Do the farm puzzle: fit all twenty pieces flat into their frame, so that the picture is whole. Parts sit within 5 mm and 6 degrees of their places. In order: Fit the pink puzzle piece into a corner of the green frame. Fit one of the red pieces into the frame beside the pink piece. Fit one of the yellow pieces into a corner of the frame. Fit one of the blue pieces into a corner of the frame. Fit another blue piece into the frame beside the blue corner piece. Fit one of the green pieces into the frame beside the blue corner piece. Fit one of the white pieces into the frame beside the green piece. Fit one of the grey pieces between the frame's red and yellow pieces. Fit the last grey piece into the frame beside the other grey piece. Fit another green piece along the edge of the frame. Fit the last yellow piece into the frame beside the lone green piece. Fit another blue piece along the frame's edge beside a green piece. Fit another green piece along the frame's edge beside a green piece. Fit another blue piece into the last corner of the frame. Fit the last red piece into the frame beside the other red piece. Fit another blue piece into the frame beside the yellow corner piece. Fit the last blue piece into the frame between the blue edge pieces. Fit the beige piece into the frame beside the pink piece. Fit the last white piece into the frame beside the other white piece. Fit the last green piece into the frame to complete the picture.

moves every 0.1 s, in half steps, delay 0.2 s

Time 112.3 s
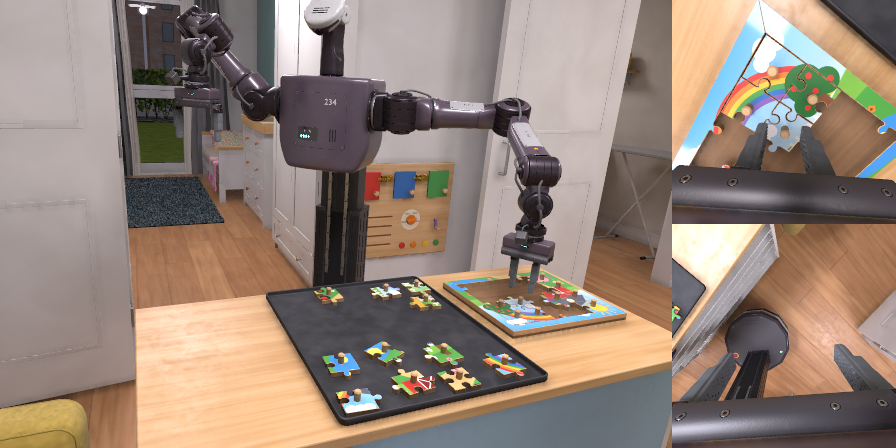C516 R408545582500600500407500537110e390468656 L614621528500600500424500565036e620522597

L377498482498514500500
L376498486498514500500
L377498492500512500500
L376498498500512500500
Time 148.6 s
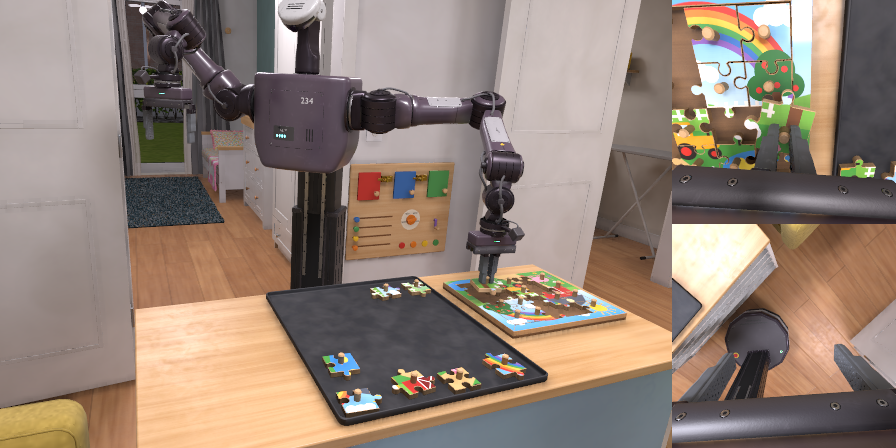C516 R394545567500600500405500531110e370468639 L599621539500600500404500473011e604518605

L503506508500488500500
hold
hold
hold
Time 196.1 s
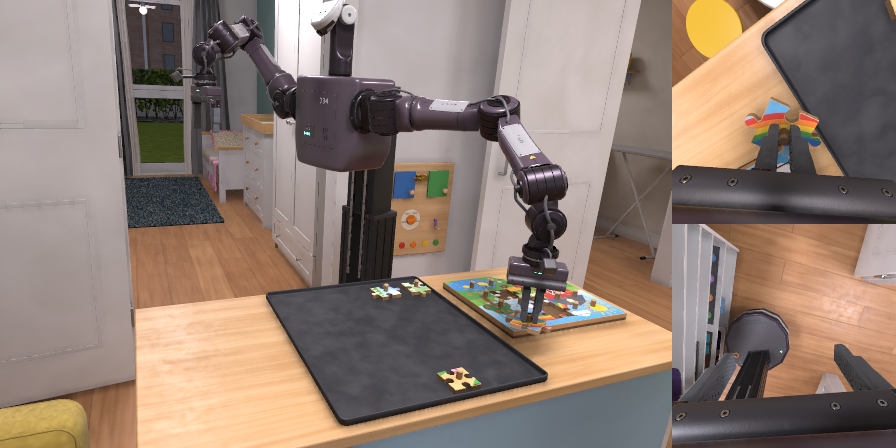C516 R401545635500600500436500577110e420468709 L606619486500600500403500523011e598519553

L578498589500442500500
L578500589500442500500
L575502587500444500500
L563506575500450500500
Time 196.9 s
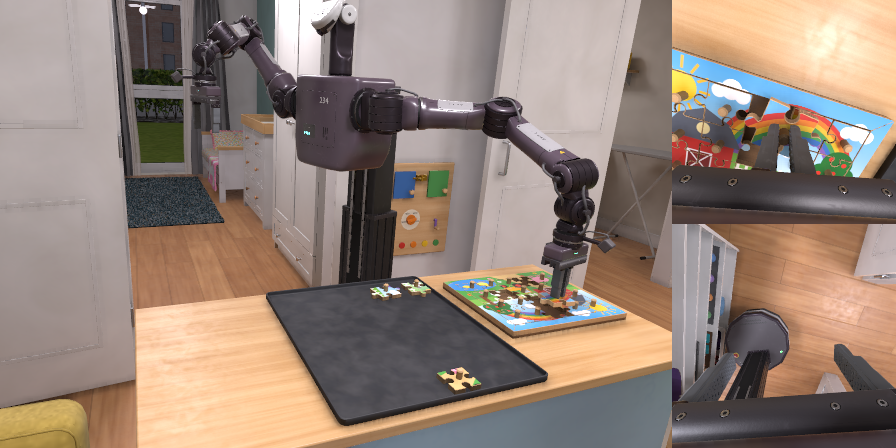C516 R401545635500600500436500577110e419468708 L638621521500600500418500442011e608521582

hold
L500496502
hold
L500498502
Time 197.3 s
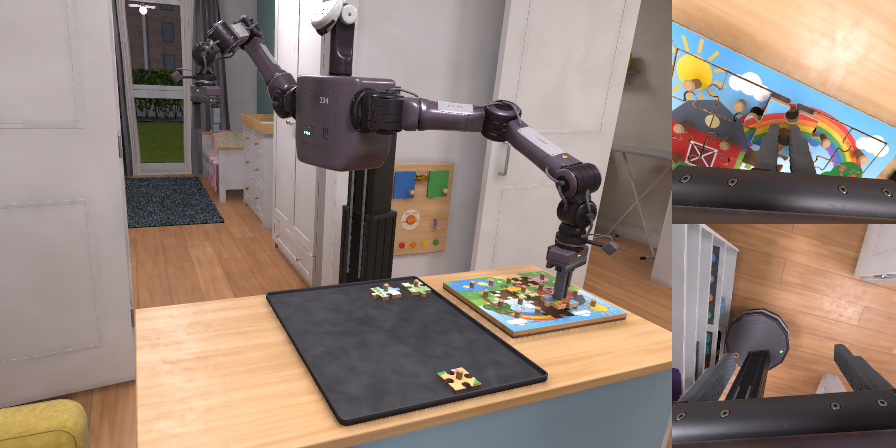C516 R401545635500600500436500577110e419468708 L640624524500600500423500436011e609523583

L498504502
L498508502
L498510502
L498510502
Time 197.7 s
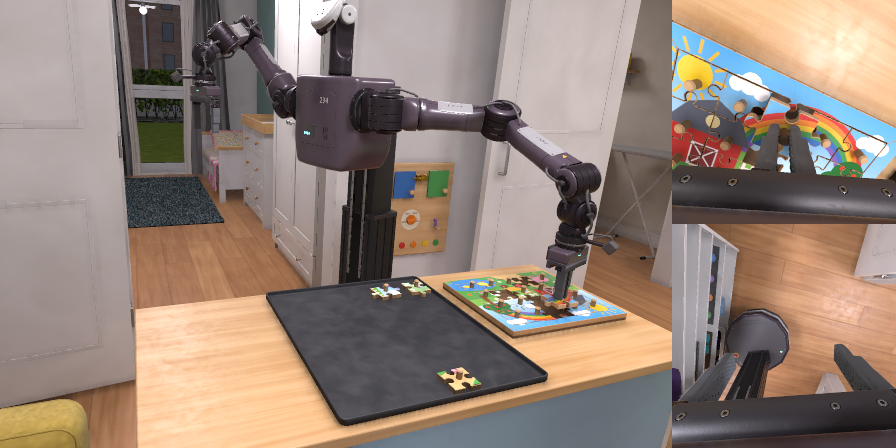C516 R401545635500600500436500577110e419468708 L640624524500600500423500436011e609523583

L498508502
L500508502
L500510502
L498510502
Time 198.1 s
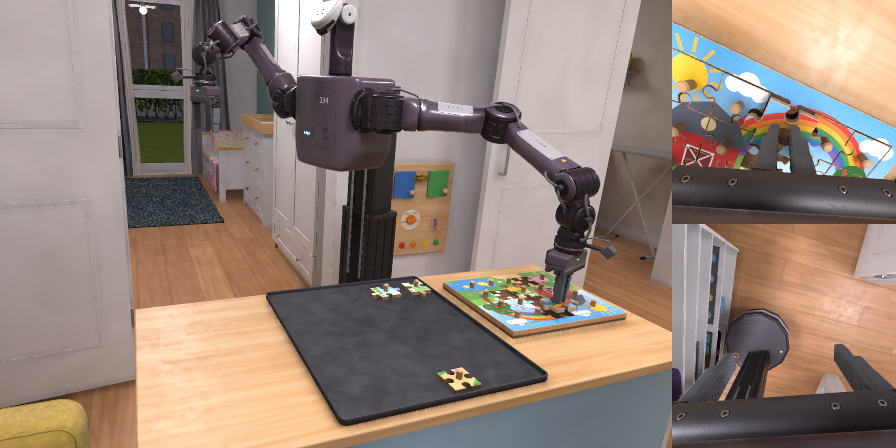C516 R401545635500600500436500577110e419468708 L640626524500600500423500436011e608525583

L500508502
L500508502
L500510502
L500510502
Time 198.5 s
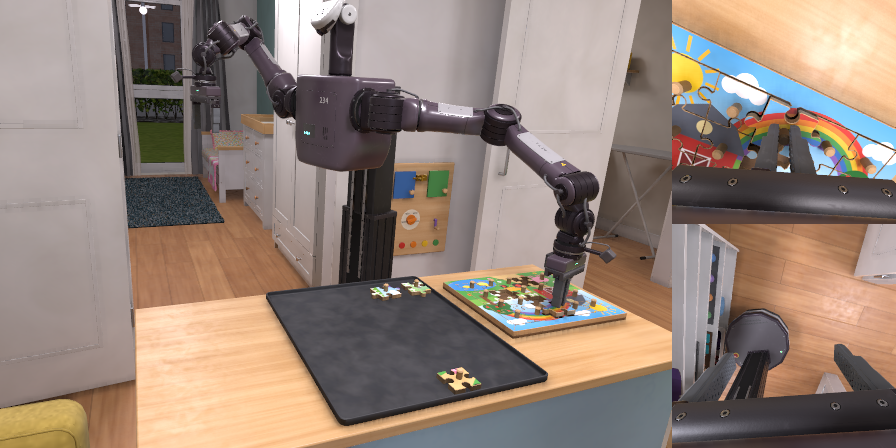C516 R401545635500600500436500577110e419468708 L640629524500600500423500436011e608526582

L500510502
L498508502
L498504502
hold
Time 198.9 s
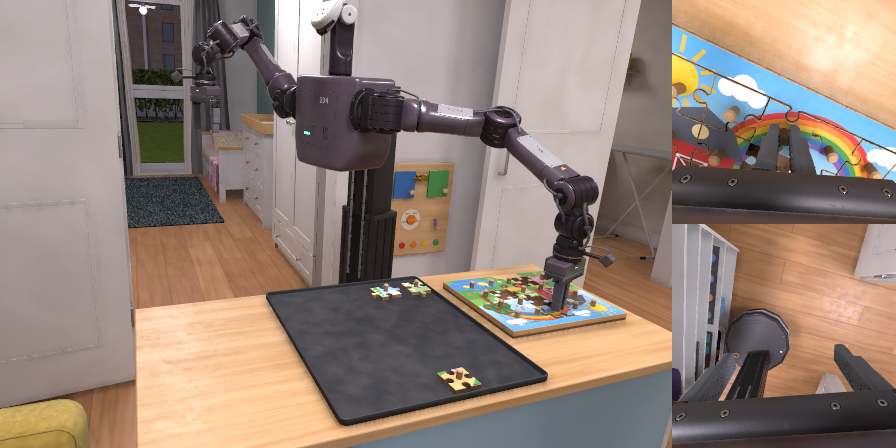C516 R401545635500600500436500577110e419468708 L640631524500600500423500436011e608527581

hold
L500496502500498500525
hold
hold
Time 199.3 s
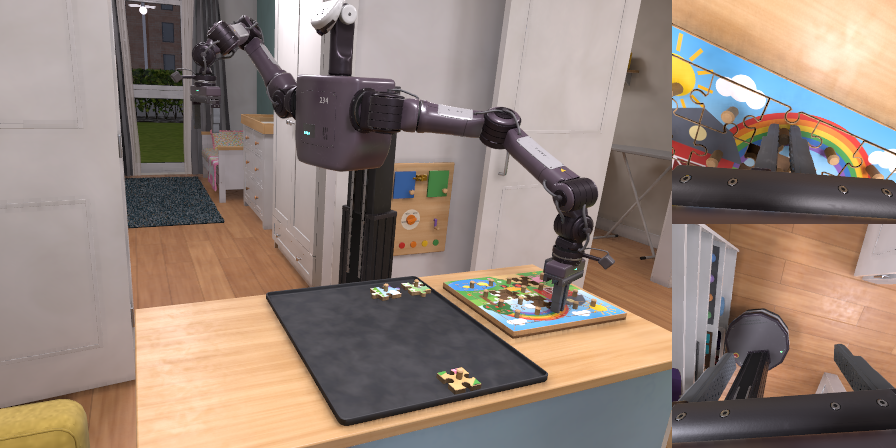C516 R401545635500600500436500577110e419468708 L640632524500600500423500436011e608528581

hold
hold
hold
hold
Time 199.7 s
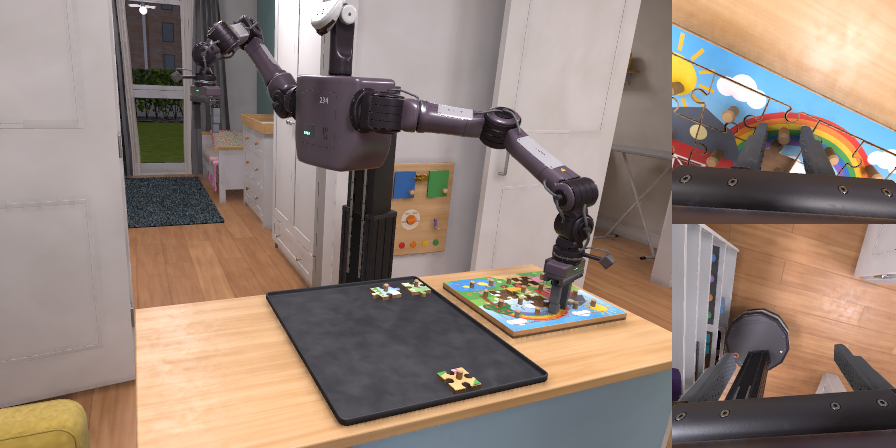C516 R401545635500600500436500577110e419468708 L640632524500600500424500435036e608528581

hold
L500478502
L496456499500502500500
L477452484500504500500
L455458463498508500500
L433472440500510500500e496478466
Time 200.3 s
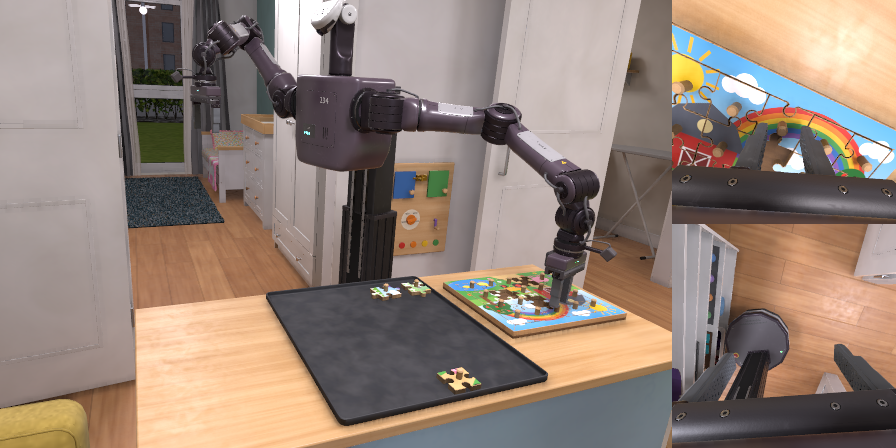C516 R401545635500600500436500577110e419468708 L639626523500600500423500436036e608525582

L419486428500512500500e492484451
L414494423500514500500
L414496423500512500500
L415498425500512500500
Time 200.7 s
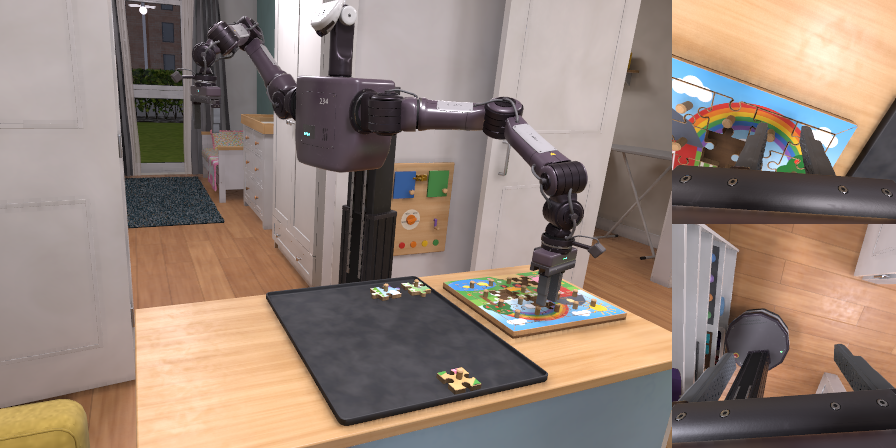C516 R401545635500600500436500577110e420469708 L624621509500600500418500443036e607521576

L415498425500512500500
L414498423500512500500
L414498423498512500500
L417498425498512500500
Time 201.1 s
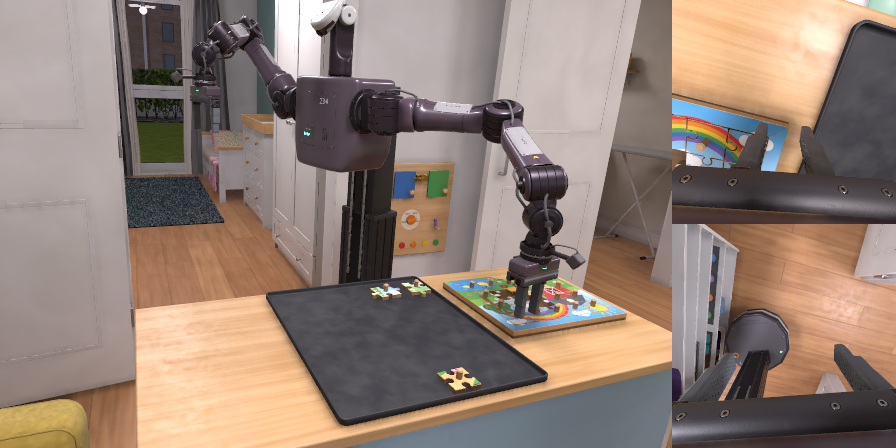C516 R401545635500600500436500577110e420469709 L605621492500600500413500450036e603522561

L417496425500514500500
L415496425500514500500
L415498425500512500500
L415500425498512500500
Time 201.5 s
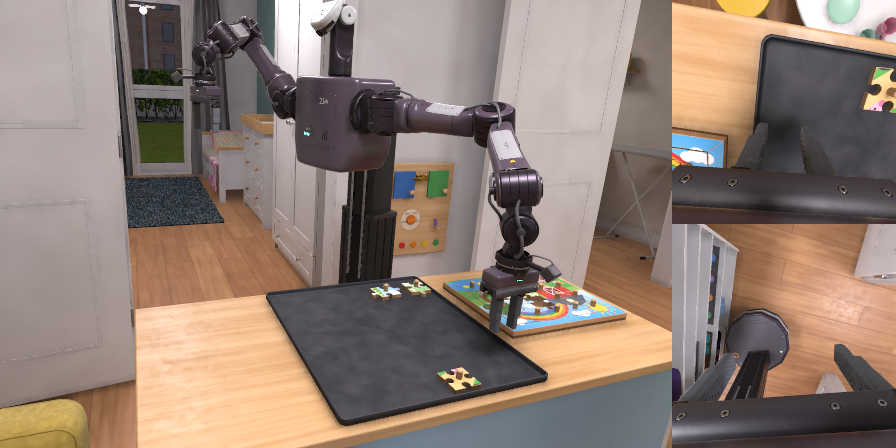C516 R401545635500600500436500577110e420469709 L586621474500600500409500459036e592523545

L417504427498512500500
L431512438500510500500e397512440
L445520450500508498500
L464520467498506498500
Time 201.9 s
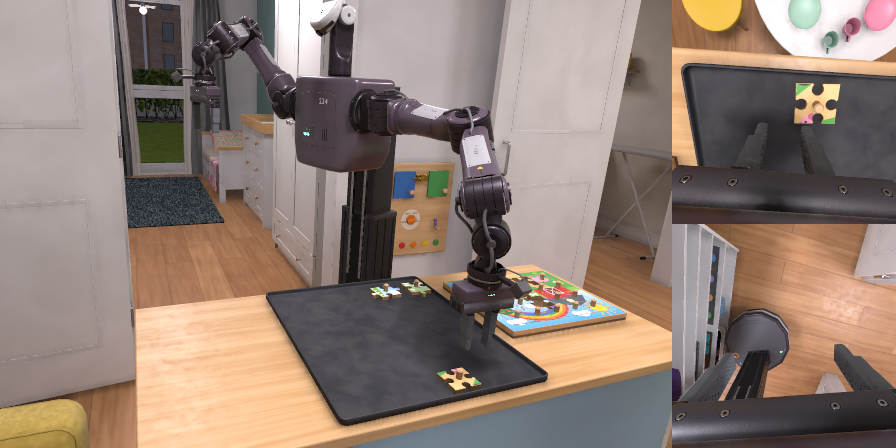C516 R401545635500600500436500577110e420469709 L567623457500600501405500468036e574526528

L484522488498506500500
L495512497
L500502502
hold
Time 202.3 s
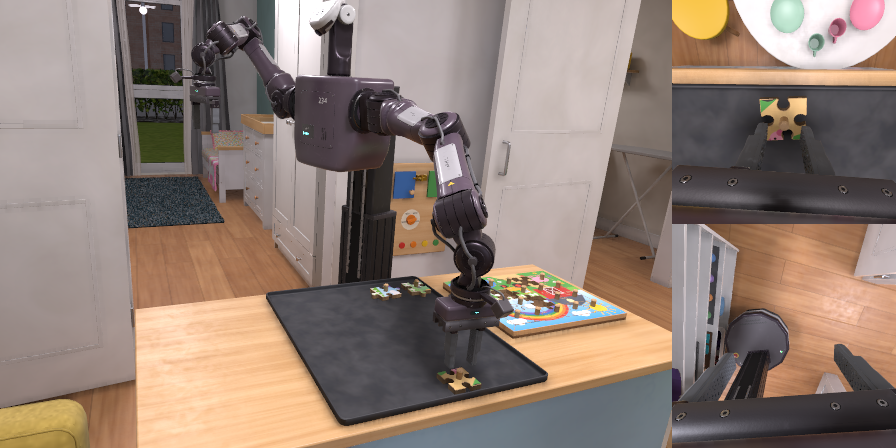C516 R401545635500600500436500577110e420468709 L561627451500600500404500472036e559529521

hold
hold
hold
hold
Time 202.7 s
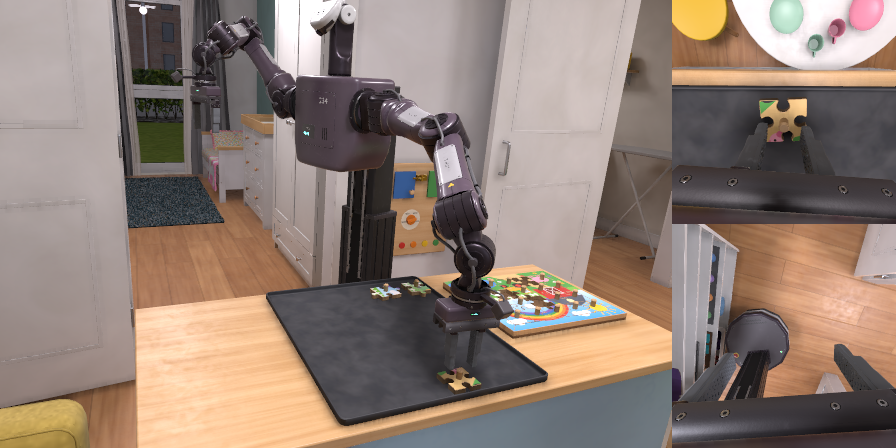C516 R401545635500600500436500577110e420468709 L561628451500600500404500472036e558530521

L501496504
L499496504
hold
hold
hold
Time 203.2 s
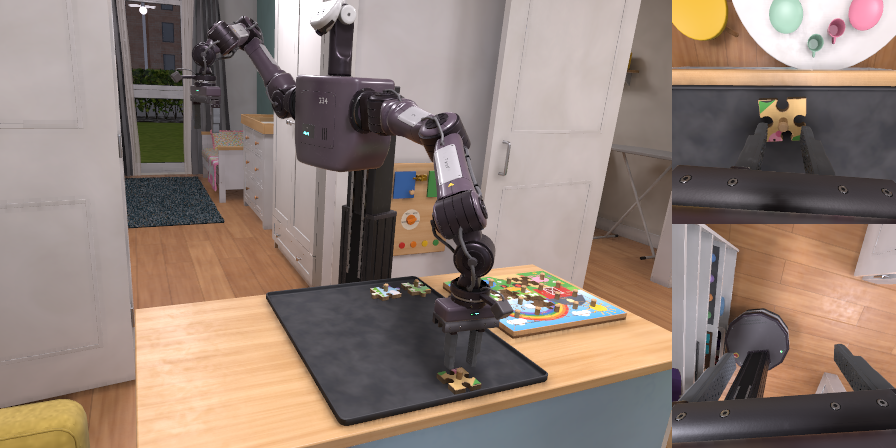C516 R401545635500600500436500577110e420468709 L560627451500600500404500472036e558530521

L503512504
L504526501500500500464
L502526502
L501520504
L501508504
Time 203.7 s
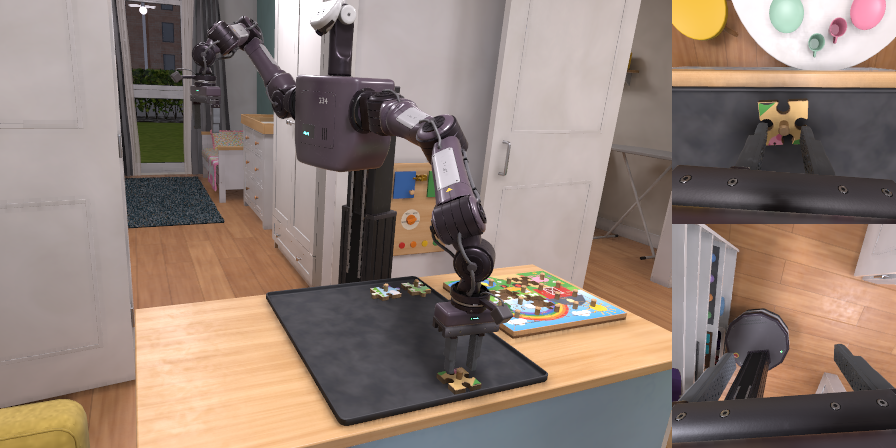C516 R401545635500600500436500577110e420468709 L561631451500600500404500472036e556532521

hold
hold
hold
hold
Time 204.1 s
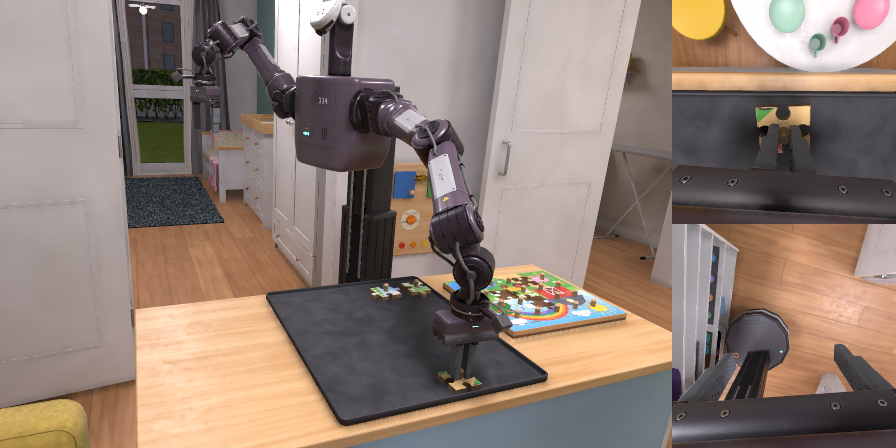C516 R401545635500600500436500577110e420468709 L561634451500600500404500472011e555534521

L499482504
L499464504
L501450504
L501444504
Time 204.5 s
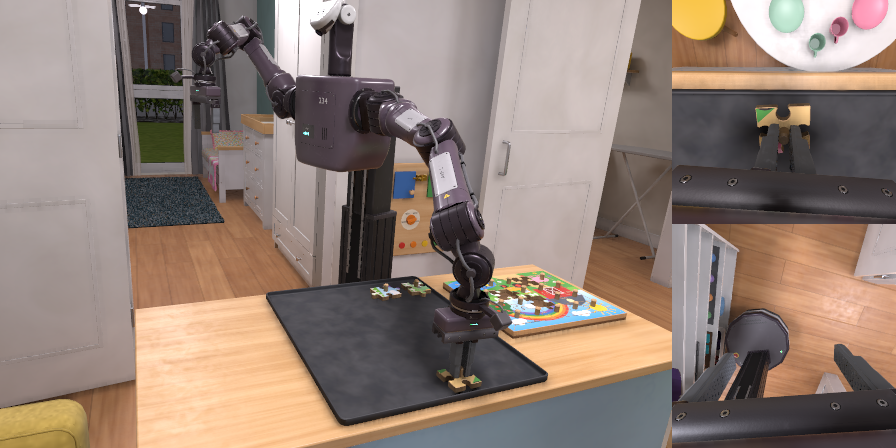C516 R401545635500600500436500577110e420468709 L561631450500600500404500473011e556533521

L501450504
L501464504
L501480504
hold
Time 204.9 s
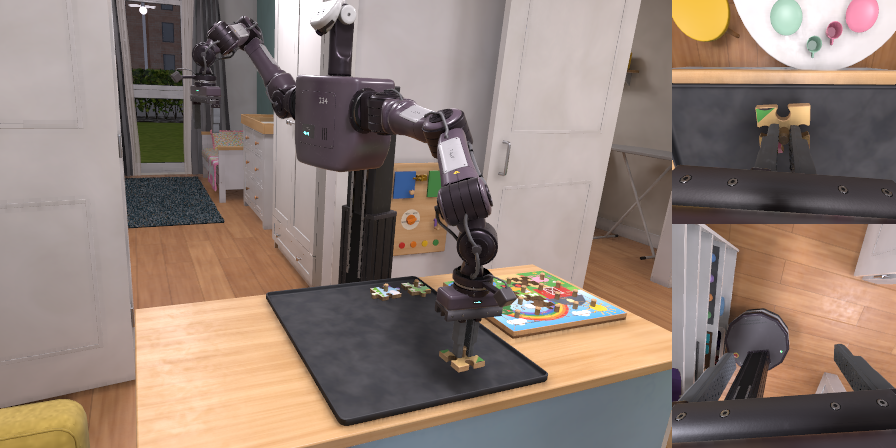C516 R401545635500600500436500577110e420468709 L561621450500600500404500472011e560528522

hold
hold
B499501503
B497502511
B495504523
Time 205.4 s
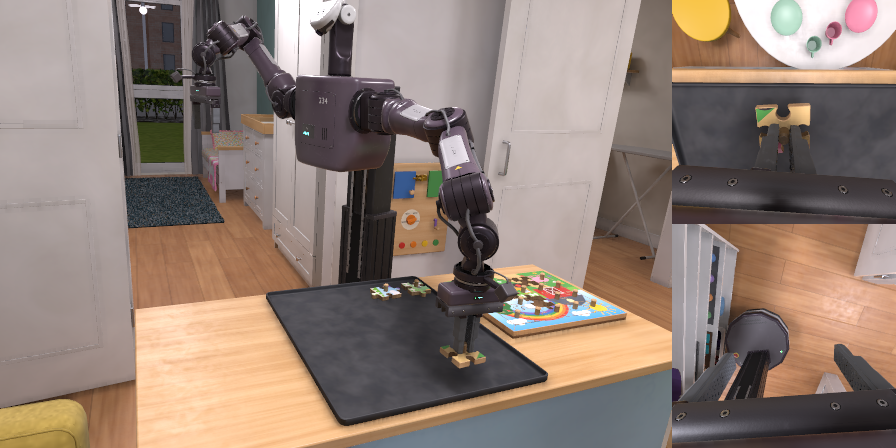C516 R401545635500600500436500577110e420468709 L561620450500600500404500472011e560527522

B492506536
B489508547
B487509556
B486510564
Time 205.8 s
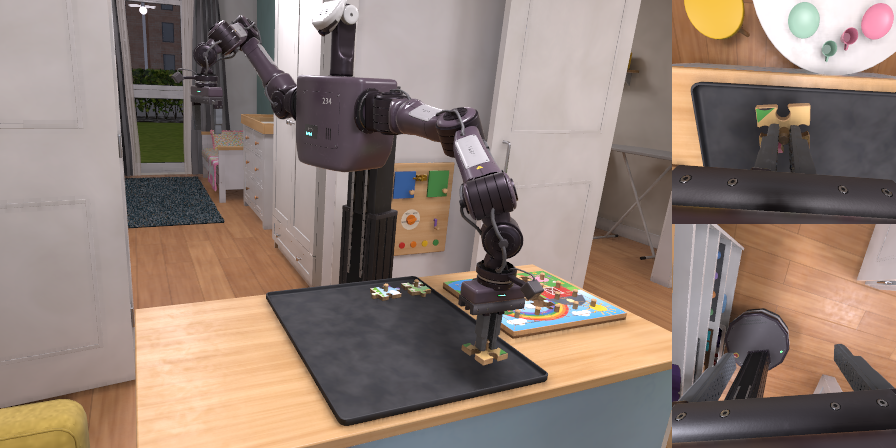C516 R404545628500600500431500572110e418468703 L576619454500600500406500466011e571527525

B484511570
B483512573
B482512575
B483512575
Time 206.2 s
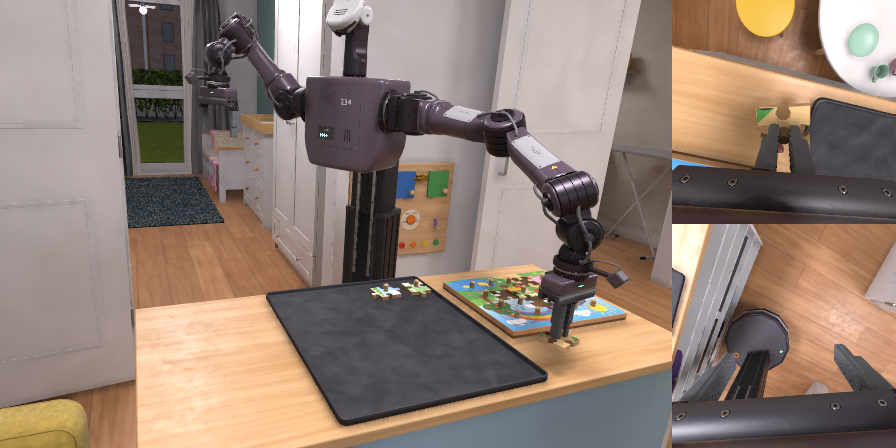C516 R418545608500600500418500558110e417468685 L620620471500600500414500449011e601527540

B483512573
B484511568
B486510561
B488509554
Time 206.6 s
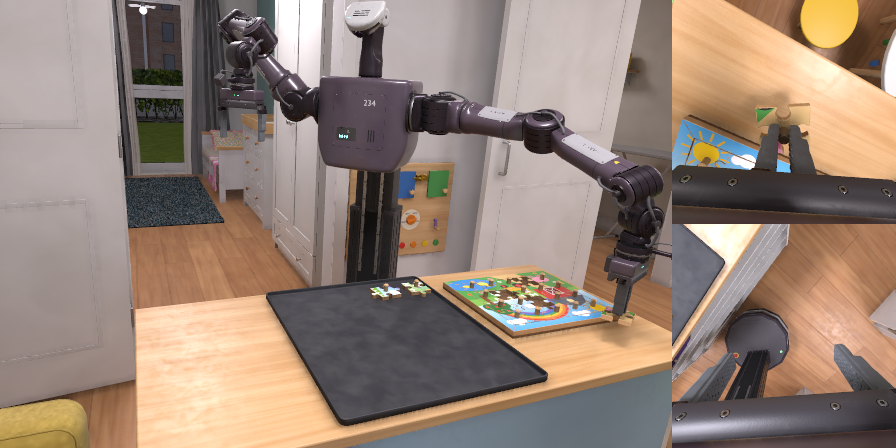C516 R439545590500600500407500538110e420468664 L666620502500600500428500430011e632527565

B490508544
B493506533
B495503521
B498501509
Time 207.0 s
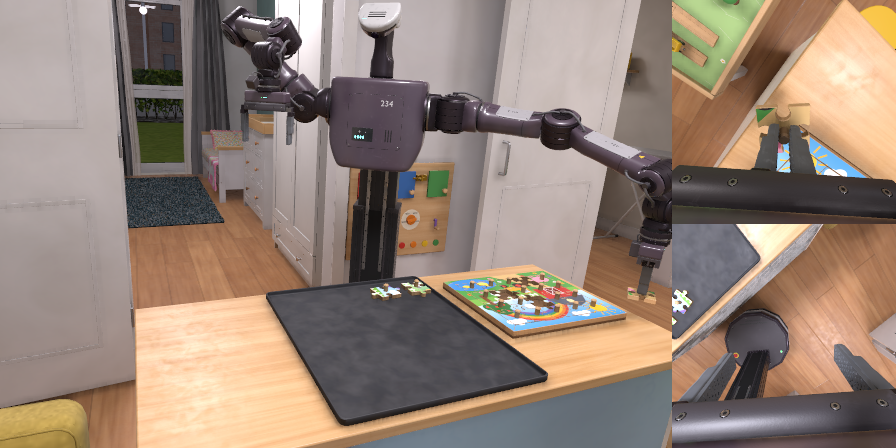C516 R456545579500600500402500522110e425468649 L695620531500600500441500419011e651527587

hold
hold
hold
hold
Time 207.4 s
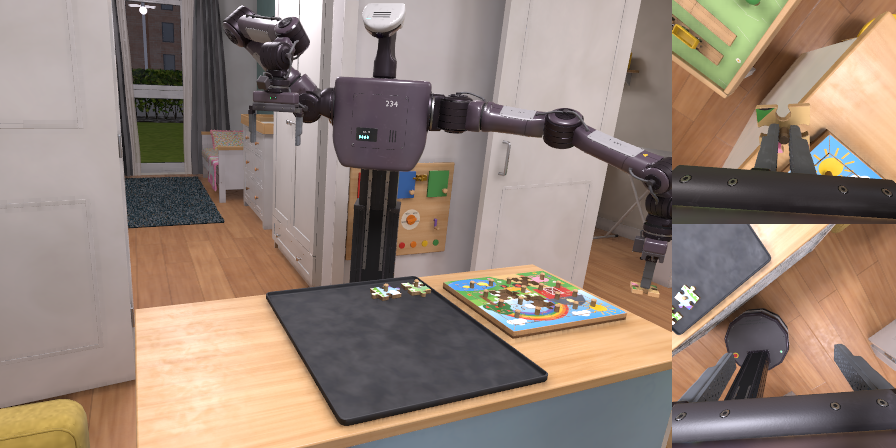C516 R460545577500600500402500518110e426468645 L701620538500600500444500417011e655527592

hold
hold
hold
hold
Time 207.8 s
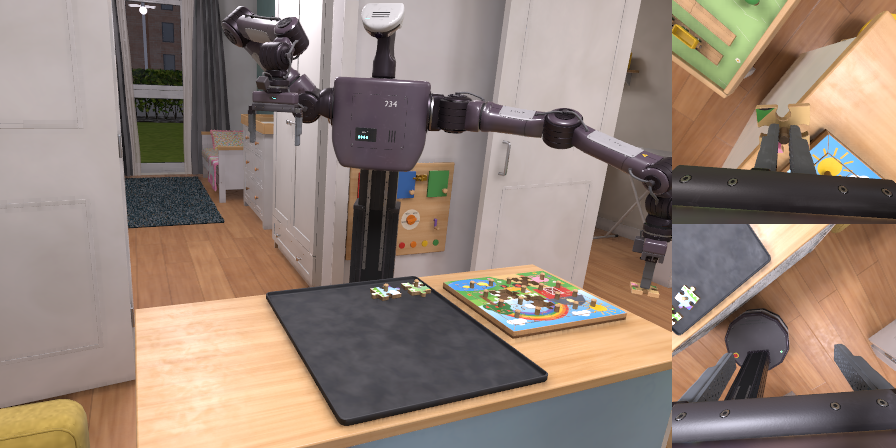C516 R460545577500600500402500518110e426468646 L701620538500600500444500417011e655527592

L484496511500514500500
L469498521500532500500
L456496530500546500500
L445496535500556500500
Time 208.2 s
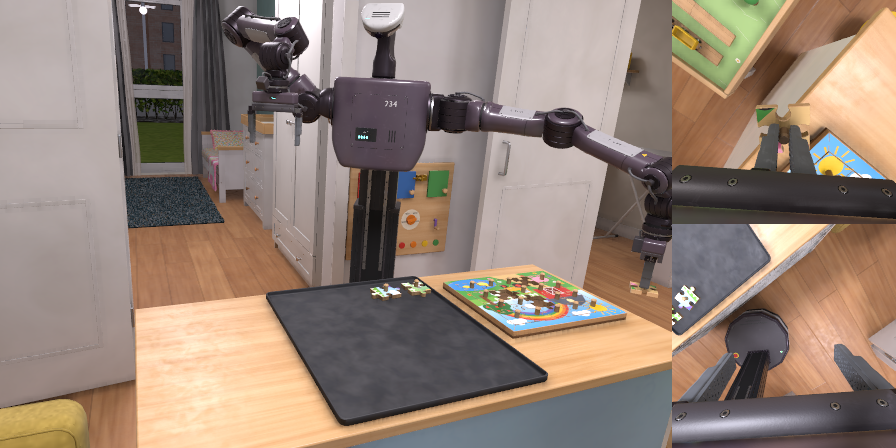C516 R460545577500600500402500518110e426468646 L699620538500600500440500420011e656526594

L435496537500564500500
L432498540500570502500
L432498540500572502500
L432498540500570500500
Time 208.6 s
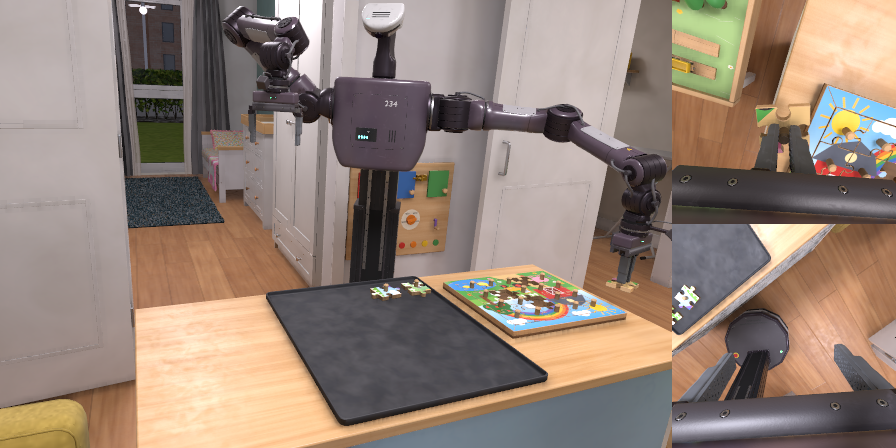C516 R460545577500600500402500518110e426468646 L688619545501600500413501451011e662524610

L432498540500570500500
L432498542500570502500
L434498539500570502500e500506536
L434498539500572500500
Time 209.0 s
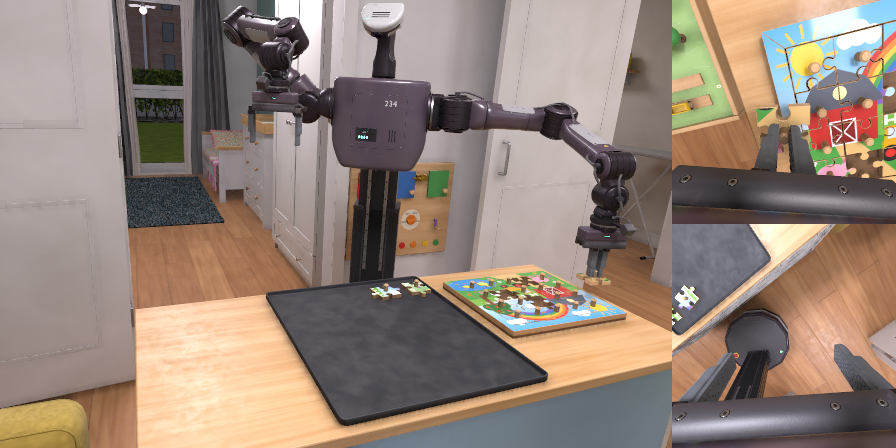C516 R460545577500600500402500518110e427468645 L673620554501600500400501504011e664524622

L432498540500572500500
L432500542500570500500
L432502540500570500500
L434502539500570502500e497500517
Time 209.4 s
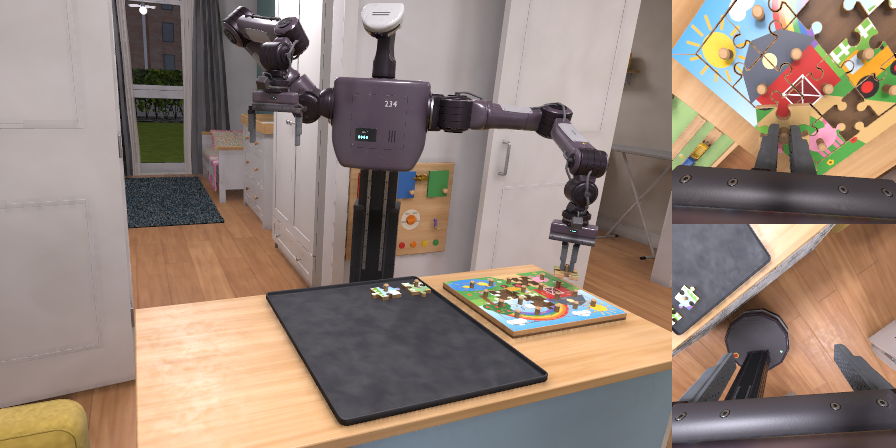C516 R460545577500600500402500518110e427468645 L659619562501600500417501555011e664524631

L441506536500564502500e498502512
L448512529500554500500e501498504
L465514522500540500500e499496496
L478512514500528500500e499500496
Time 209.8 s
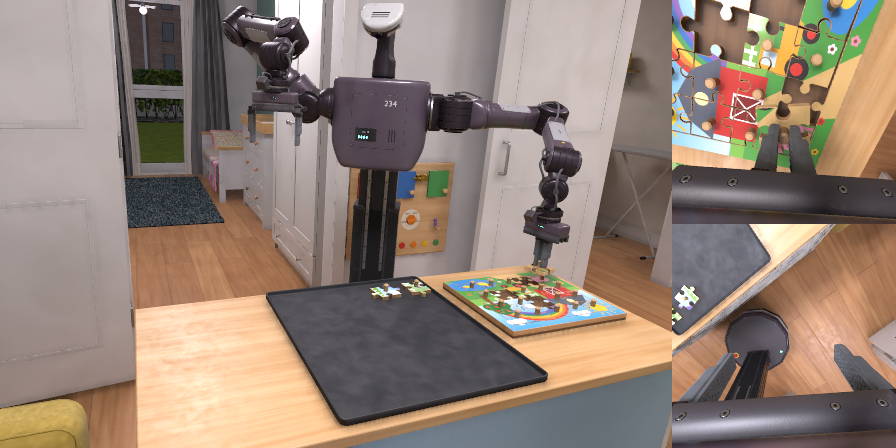C516 R460545577500600500402500518110e427468645 L644621570500600500456500590011e664524636

L489508508500514500500
hold
hold
hold
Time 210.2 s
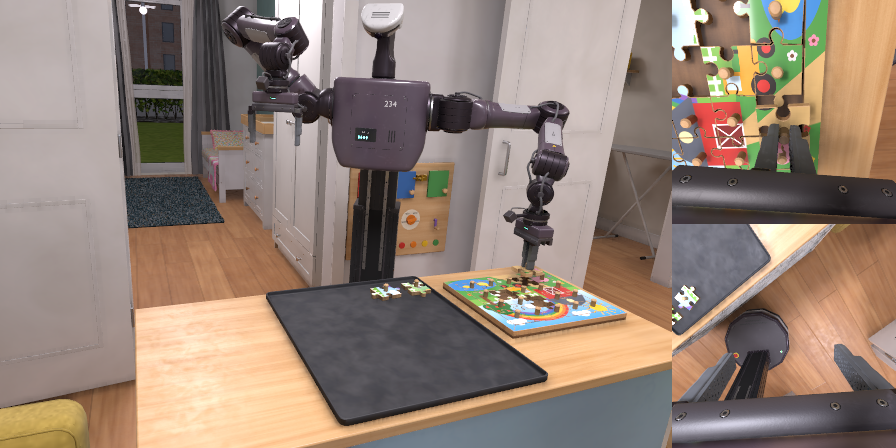C516 R460545577500600500402500518110e427468645 L639624573500600500477500597011e664523635

hold
hold
L500498500
hold
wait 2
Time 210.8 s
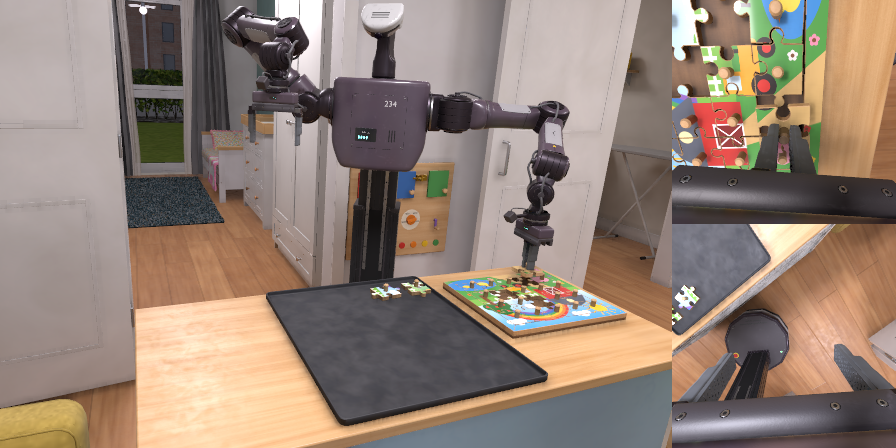C516 R460545577500600500402500518110e427468645 L639624573500600500477500597011e664523635

L495516497500502500500
L493530493
L495520497500502500500
hold
L498498502
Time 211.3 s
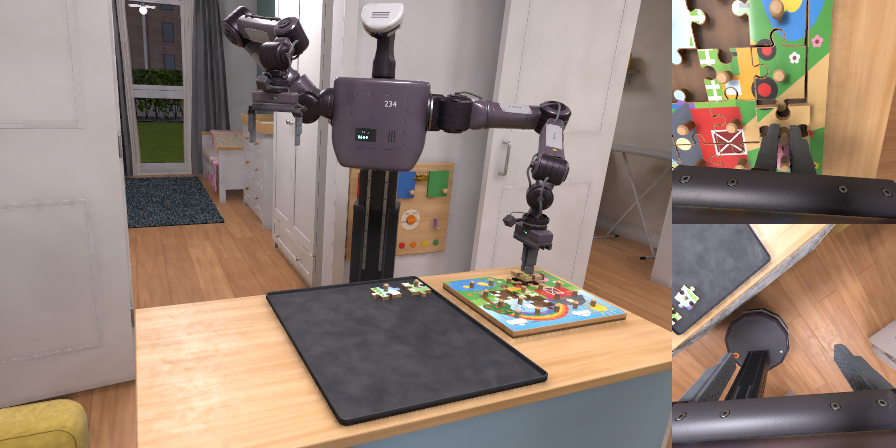C516 R460545577500600500402500518110e427468645 L638627572500600500478500597011e664523632

L498498502
hold
L498504502
L498508502
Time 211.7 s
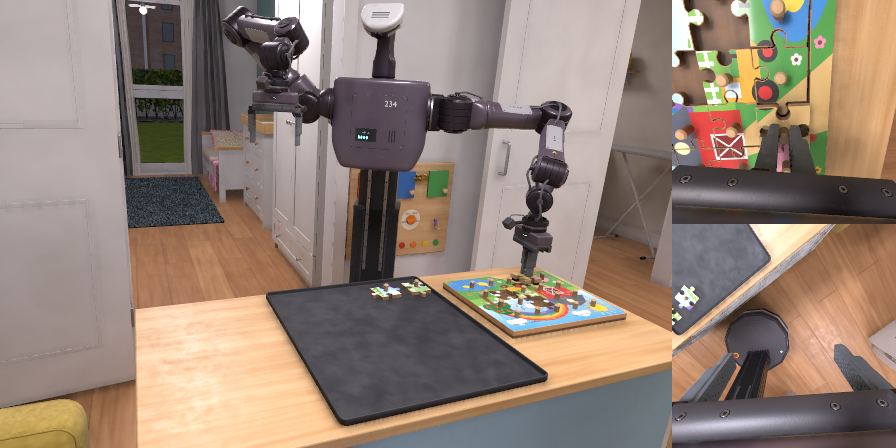C516 R460545577500600500402500518110e427468645 L638628572500600500478500598011e664523631

L500508502500502500500
L500508502
L498510502
L498510502
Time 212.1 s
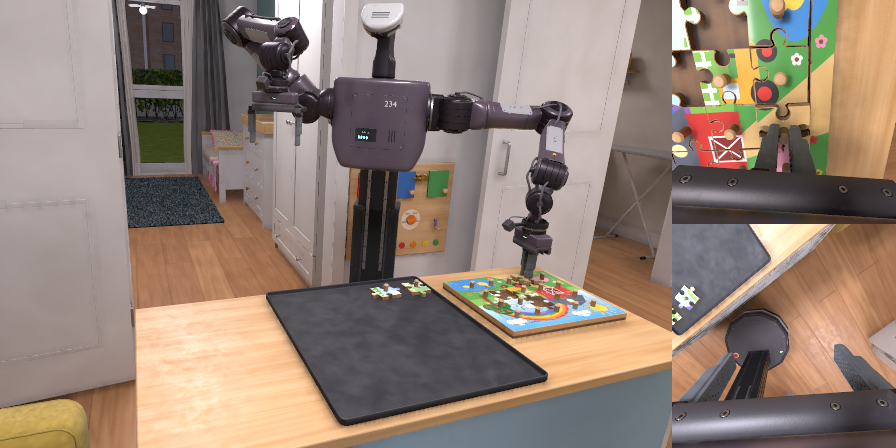C516 R460545577500600500402500518110e427468645 L638630572500600500479500598011e664523631

L498510502
L498508500
hold
L498498502
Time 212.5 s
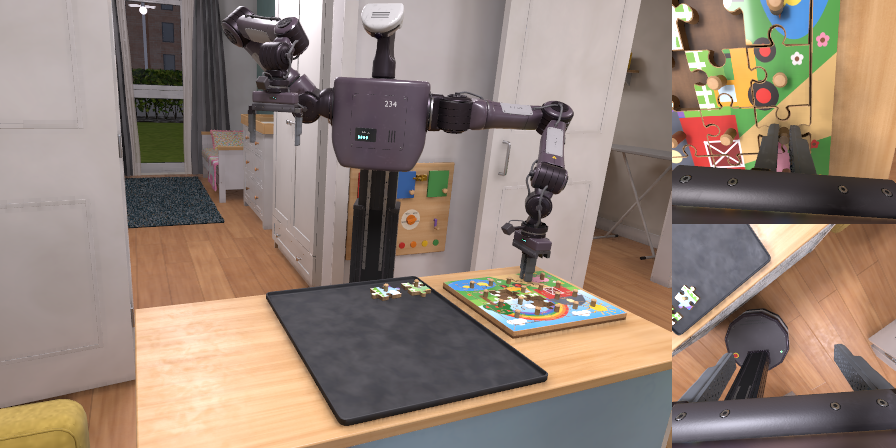C516 R460545577500600500402500518110e427468645 L638632572500600500479500598011e664523629

hold
hold
hold
hold
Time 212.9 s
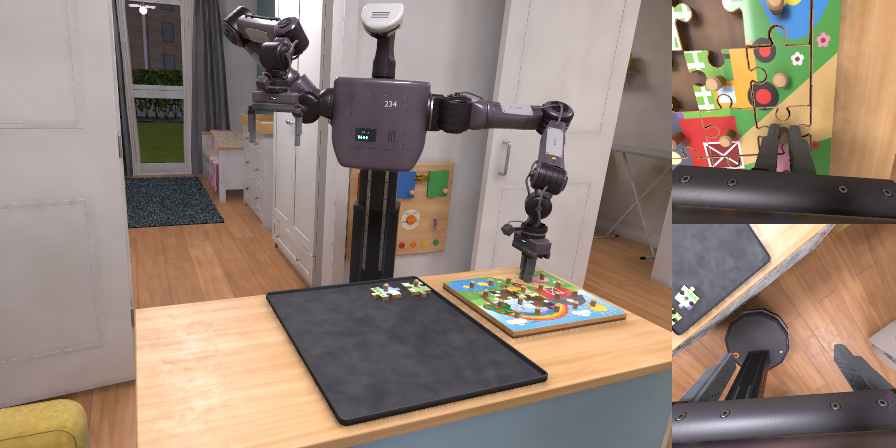C516 R460545577500600500402500518110e427468645 L638632572500600500479500598011e664523629

hold
L500496502500500500525
hold
hold
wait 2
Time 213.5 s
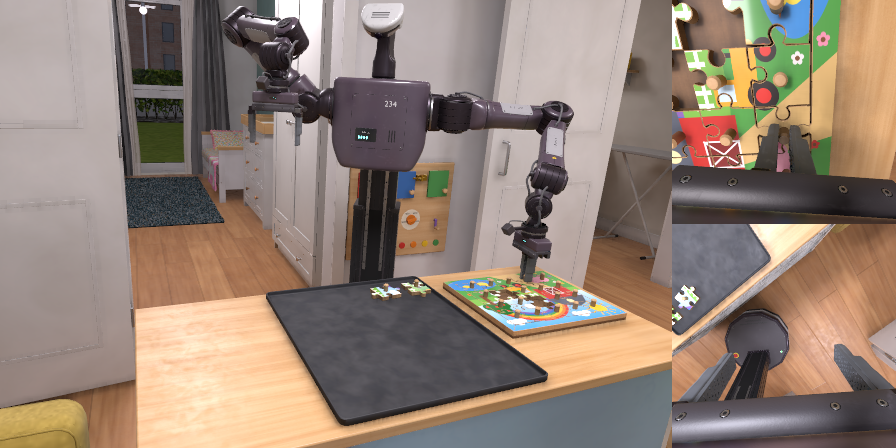C516 R460545577500600500402500518110e427468645 L638632572500600500479500598011e664523629

hold
hold
hold
L498474500
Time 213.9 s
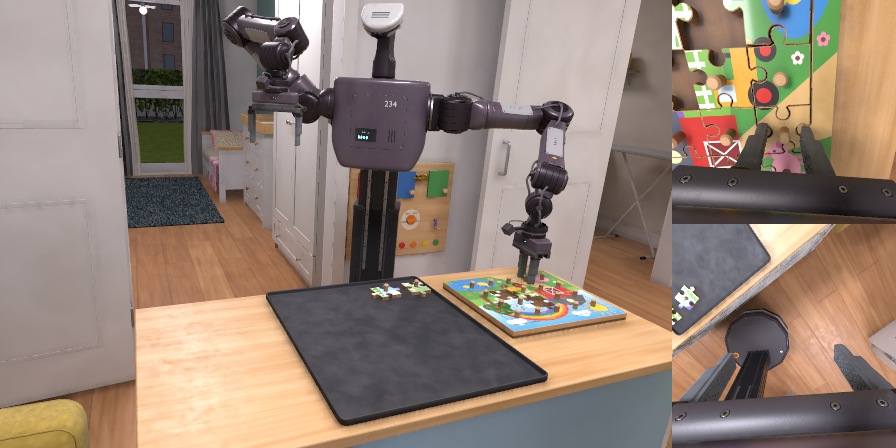C516 R460545577500600500402500518110e427468645 L639632572500600500479500598036e664523629

L491454497
L466452481
L439460463
L412472448
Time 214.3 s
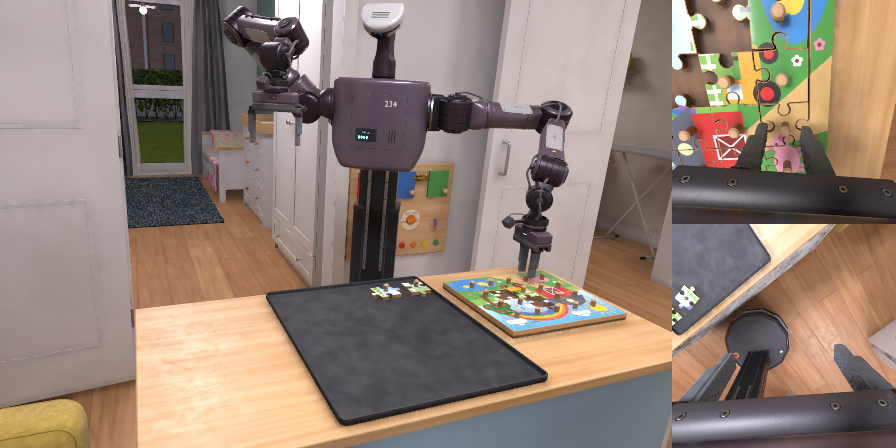C516 R460545577500600500402500518110e427468645 L637626571500600500479500598036e664523631

L395486440
L385496444
L382498451
L380498461e445502377
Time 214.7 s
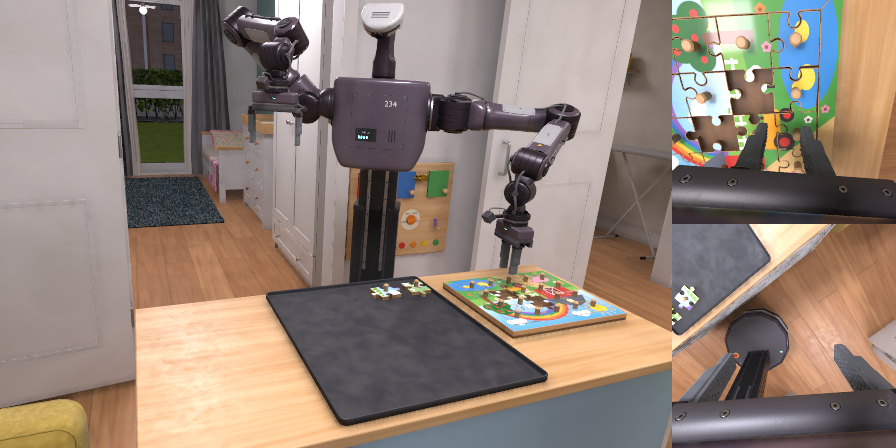C516 R460545577500600500402500518110e427468645 L617621559500600500479500598036e663524613

L377498468
L376496472
L373498478
L374498484
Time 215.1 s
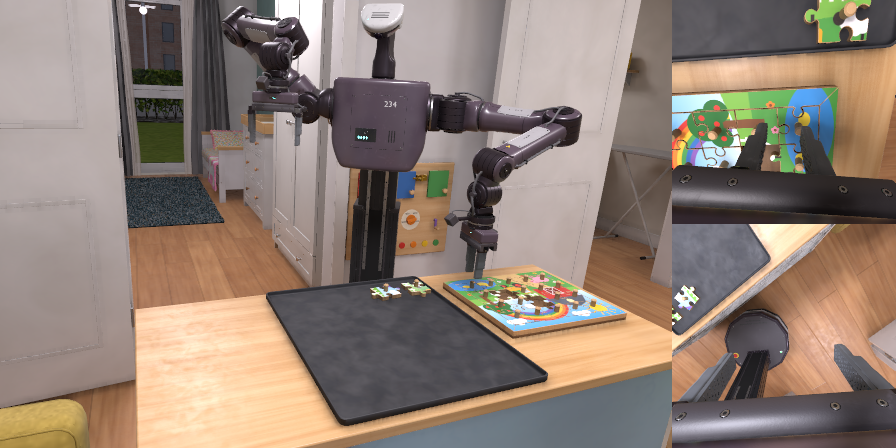C516 R460545577500600500402500518110e427468646 L590621549500600500479500598036e651525587

L371500491e393500416
L372502499498500500500e386488426
L377502504e387500442
L394510509e402512459
